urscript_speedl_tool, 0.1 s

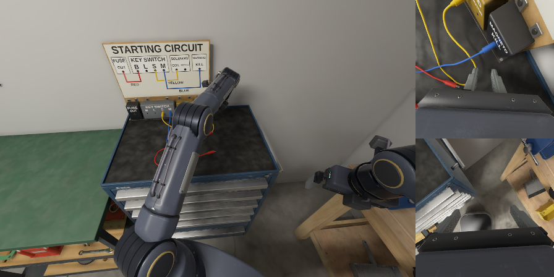R 331 411 207, 15 94 31, 91 0 -42, 110. L 19 512 676, -30 94 17, 51 0 86, 28. Base. Head 25 45. Camera 559, 0 71 71, 100 0 0

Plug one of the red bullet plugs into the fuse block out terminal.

speedl(in_tool([0.000, 0.000, 0.000, 0.00, 0.00, 0.00]), a=5) # right
rq_move(0) # right
speedl(in_tool([0.000, -0.050, -0.071, -0.40, 0.01, 1.17]), a=5) # left
rq_move(190) # left
set_base([0.000, 0.000, 0.00])
set_head([0.00, 0.00])
